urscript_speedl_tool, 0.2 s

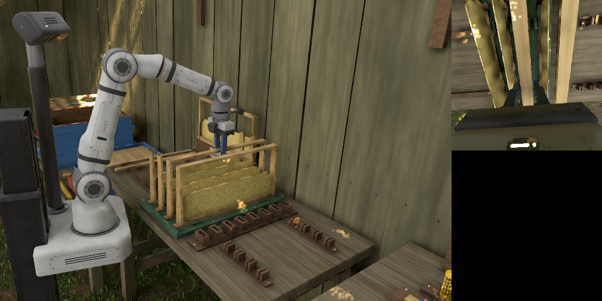R -5 502 1372, 0 100 1, 59 0 -81, 29. Base. Camera 748, 1 34 94, 100 -3 0

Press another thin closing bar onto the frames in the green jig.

speedl(in_tool([0.000, 0.000, -0.002, 0.00, 0.00, 0.00]), a=5)
rq_move(173)
set_base([0.000, 0.000, 0.00])
